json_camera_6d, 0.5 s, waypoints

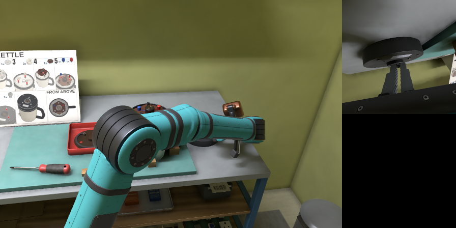R 151 69 1299, -56 7 82, -79 27 -56, 8. Base. Camera 811, 7 -84 -54
{"arm": {"position": [0.151, 0.069, 1.299], "rotation": [0.258, 0.961, 0.099, -0.786, 0.269, -0.557], "gripper": 0.008}, "base": [0.000, 0.000, 0.000]}

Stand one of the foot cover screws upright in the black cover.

{"arm": {"position": [0.154, 0.057, 1.303], "rotation": [0.119, 0.945, -0.305, -0.965, 0.037, -0.260], "gripper": 0.005}, "base": [0.000, 0.000, 0.000]}
